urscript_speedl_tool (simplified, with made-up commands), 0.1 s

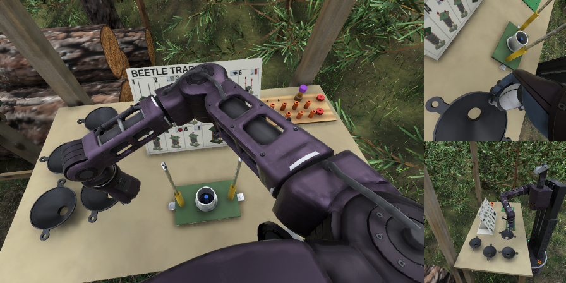R -248 523 182, -52 85 7, 84 53 -11, 0, tips 12 36 104, 20 44 105, 5 45 105, -8 34 50, -18 33 45. Base. Camera 635, 0 84 55, 100 0 0

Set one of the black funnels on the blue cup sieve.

speedl(in_tool([0.088, -0.027, -0.103, 0.02, 0.70, 1.02]), a=5)
rq_move(255)
set_thumb([0.000, 0.000, 0.000])
set_index([0.000, 0.000, 0.000])
set_middle([0.000, 0.000, 0.000])
set_ring([0.000, 0.010, -0.009])
set_little([-0.003, 0.009, -0.019])
set_base([0.000, 0.000, 0.00])
